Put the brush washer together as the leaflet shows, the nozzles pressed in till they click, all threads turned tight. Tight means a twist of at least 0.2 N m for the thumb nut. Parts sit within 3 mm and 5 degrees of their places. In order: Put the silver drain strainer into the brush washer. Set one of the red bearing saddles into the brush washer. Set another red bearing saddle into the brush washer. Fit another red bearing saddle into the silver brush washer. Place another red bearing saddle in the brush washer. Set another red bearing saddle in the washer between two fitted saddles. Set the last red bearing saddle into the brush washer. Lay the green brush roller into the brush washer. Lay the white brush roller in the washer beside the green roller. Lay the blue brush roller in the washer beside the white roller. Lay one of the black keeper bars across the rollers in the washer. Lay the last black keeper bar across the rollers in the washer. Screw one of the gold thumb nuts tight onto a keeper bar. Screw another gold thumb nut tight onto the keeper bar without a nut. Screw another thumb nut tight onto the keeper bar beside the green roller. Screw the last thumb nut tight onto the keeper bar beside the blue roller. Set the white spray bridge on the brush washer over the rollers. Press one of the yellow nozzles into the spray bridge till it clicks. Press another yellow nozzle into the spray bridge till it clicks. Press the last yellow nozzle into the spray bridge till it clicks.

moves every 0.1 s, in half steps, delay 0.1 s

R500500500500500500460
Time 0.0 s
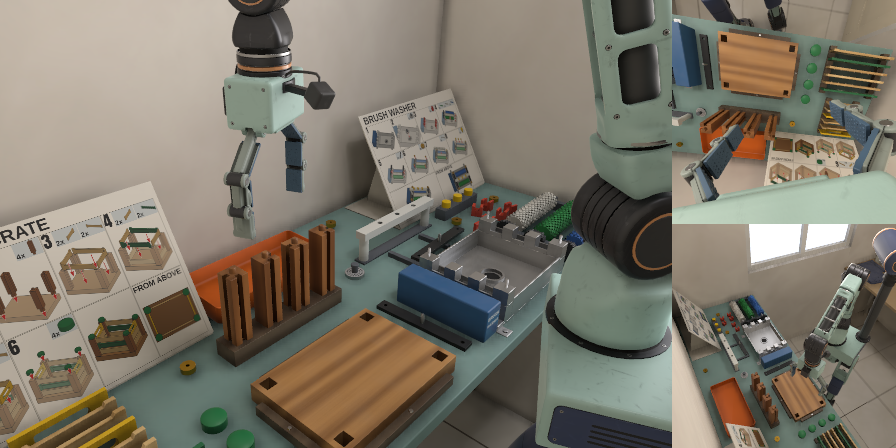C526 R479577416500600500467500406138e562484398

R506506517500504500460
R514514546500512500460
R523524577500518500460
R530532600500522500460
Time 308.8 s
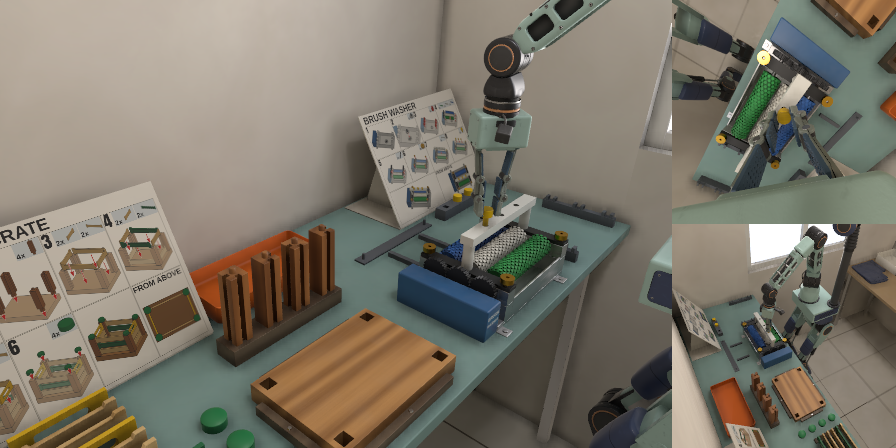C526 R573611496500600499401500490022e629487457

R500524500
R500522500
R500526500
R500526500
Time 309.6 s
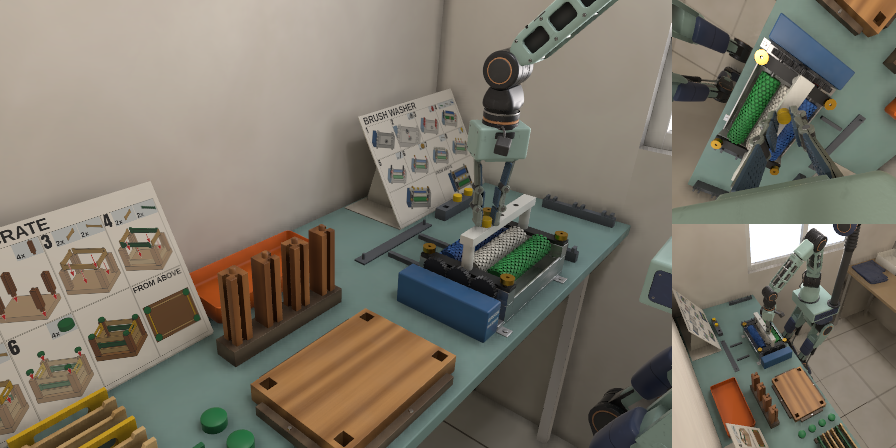C526 R573616496499600500401499489022e625488456

hold
R502502500500500500512
hold
hold
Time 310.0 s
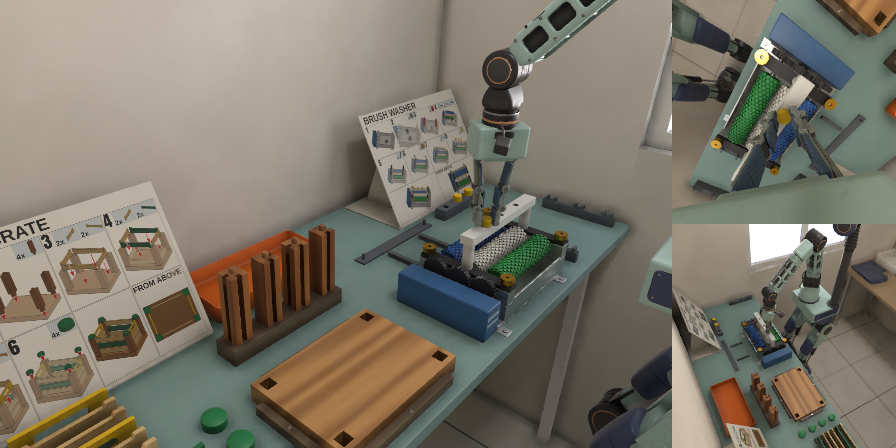C526 R573616496500600499401500489022e626488457

hold
hold
hold
R500480500
R500458502500500500508
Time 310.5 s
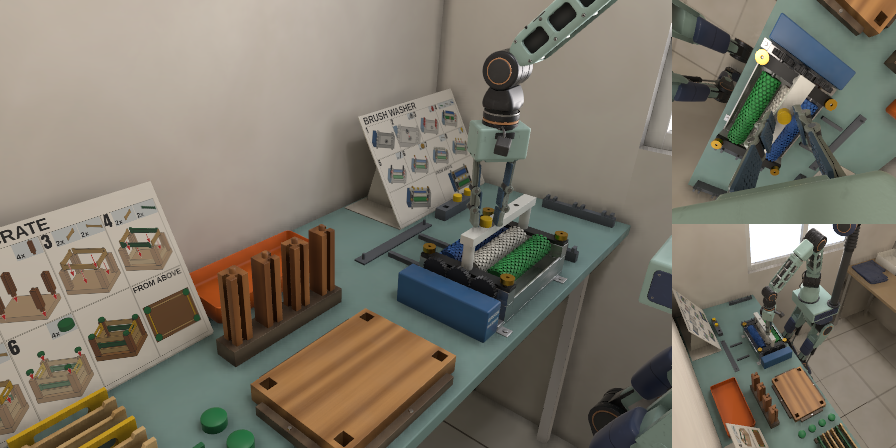C526 R573616496500600499401500489034e626488457

R501444512
R503442530500504500500
R509470568500512498500
R515504605500520498500
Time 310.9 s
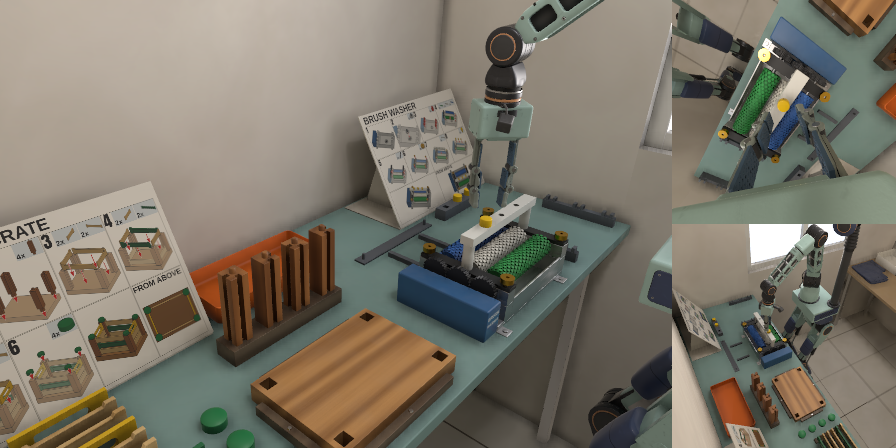C526 R574605499500600499400499491042e633485458

R517524623500524500500
R519530623500524500500
R519530621502522500500
R517532621502522500500e439544557
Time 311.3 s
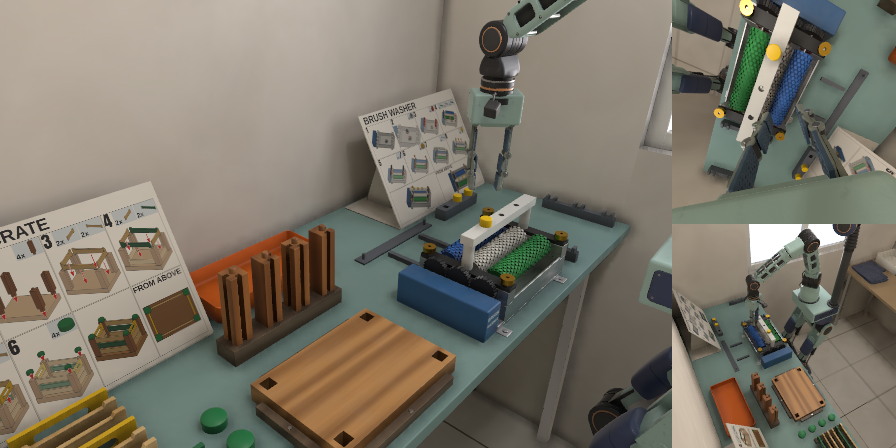C526 R577608524500600498400500507042e621490466

R519532621502522502500e445550564
R519532621502522502500e455552574
R517530621502524500500
R517532621502524500500
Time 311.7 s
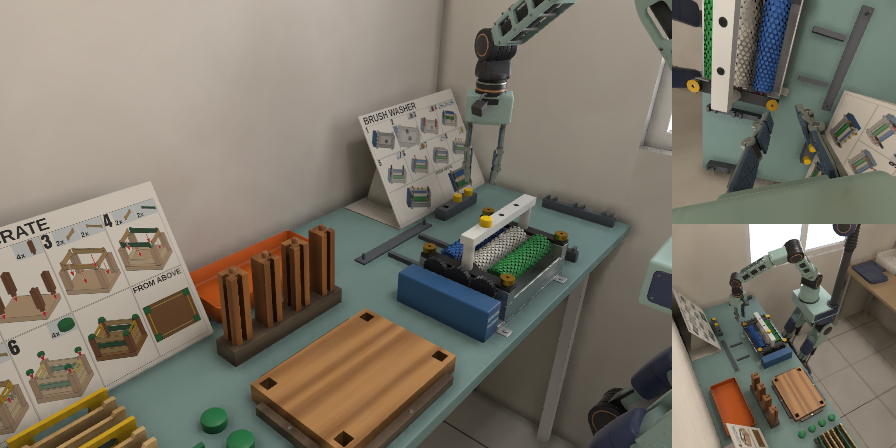C526 R581615551500600499403500524042e609501481

R516532619502522502500
R519530621502522502500
R519530621502522502500
R516532619502522502500
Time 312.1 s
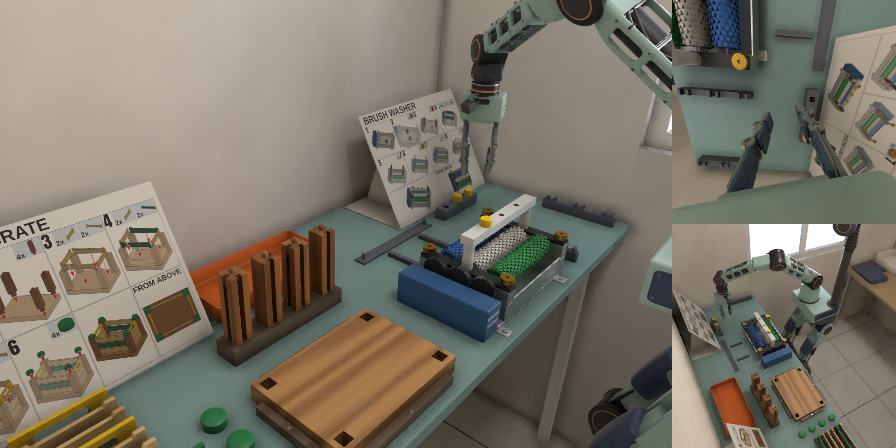C526 R585621578500600498409501541042e604516501

R515540613502522502500
R512552602502520500500
R507558566502514502500
R502556528
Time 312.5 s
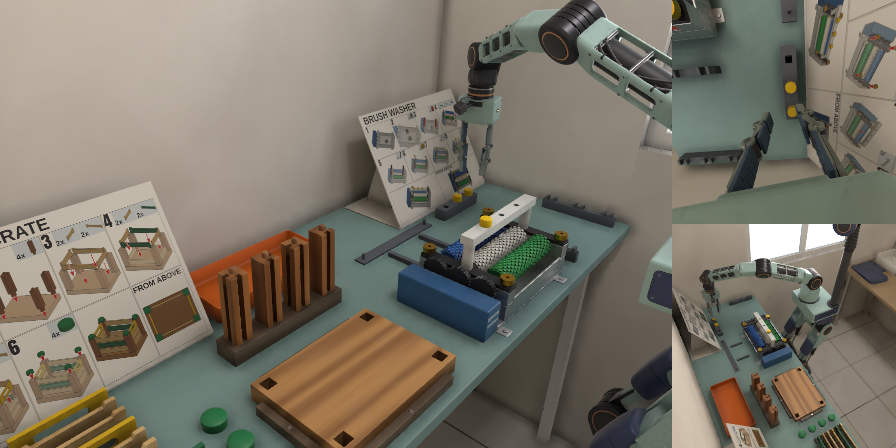C526 R589630602501600498417502555042e608537521

R497534507504500501500
R497514503
R498504500
hold
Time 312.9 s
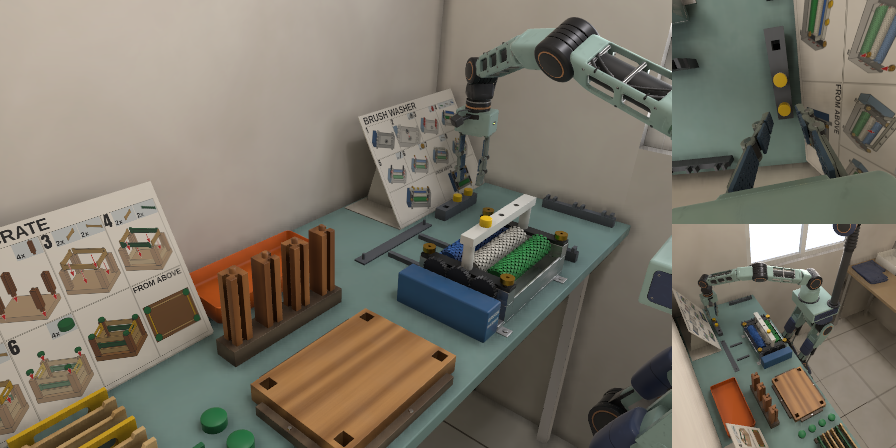C526 R589639606500600499418501557042e608543525

hold
hold
R500500500
R500510500
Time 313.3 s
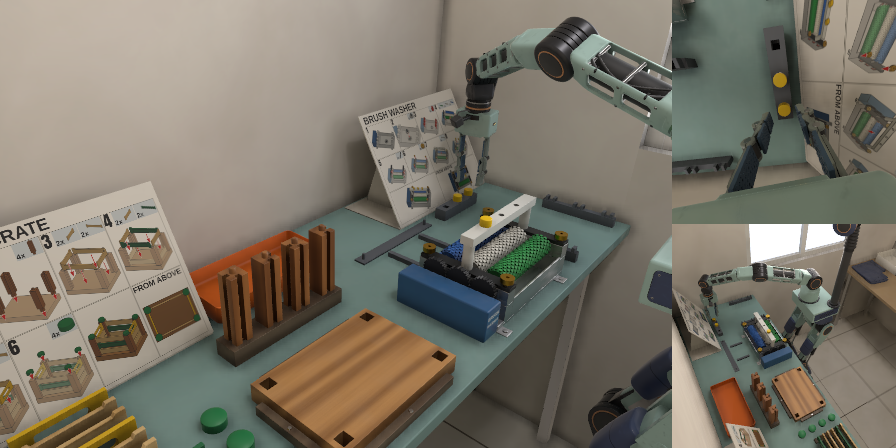C526 R589639606500600500418500557042e608543525

R500526500
R498536500
R498534500
R500524498
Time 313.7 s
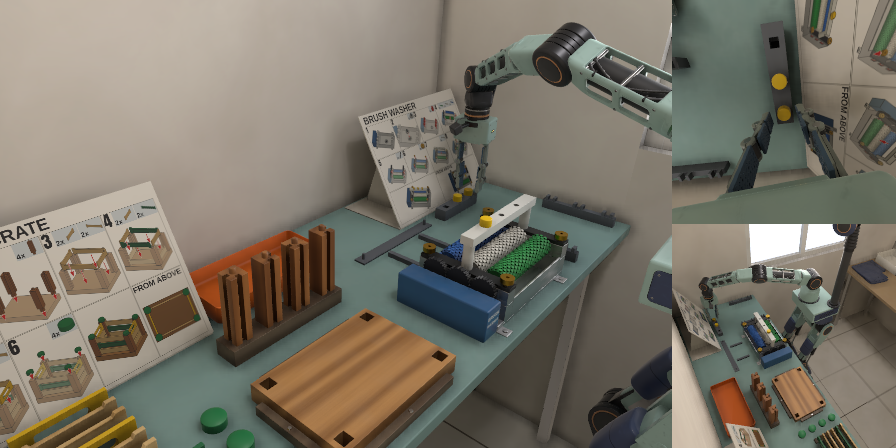C526 R589644606500600500418500557042e608545526

hold
hold
hold
R500500502500500500460
R500500502500500500460
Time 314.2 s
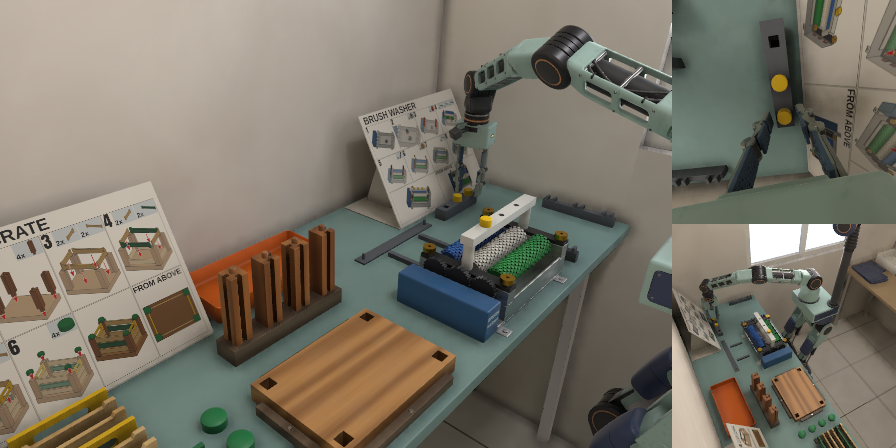C526 R589647606500600500418500557042e608547526

R500500500500500500460
R500500500500500500466
hold
hold
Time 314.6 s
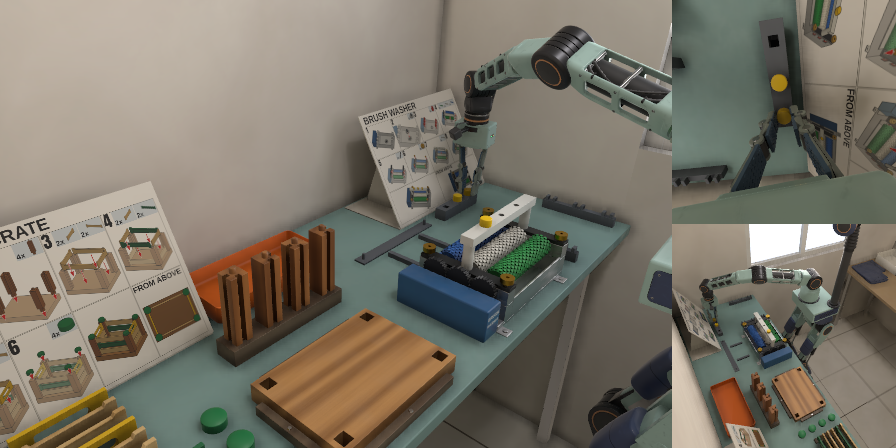C526 R589647606500600500418500557023e608547526

hold
hold
hold
hold
R500484500e495496495
